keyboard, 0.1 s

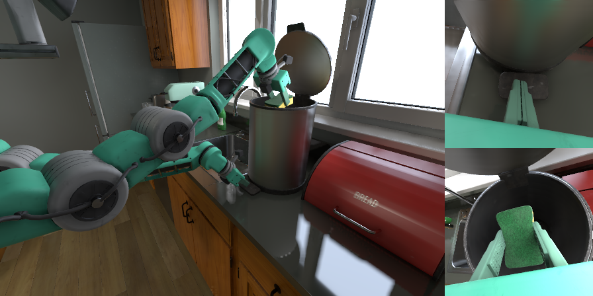R 211 142 768, 45 75 49, 65 10 -75, 51. L 90 472 719, 63 71 30, 39 5 -92, 0. Base. Camera 491, -1 39 92, 100 3 0

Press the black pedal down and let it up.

R> z31
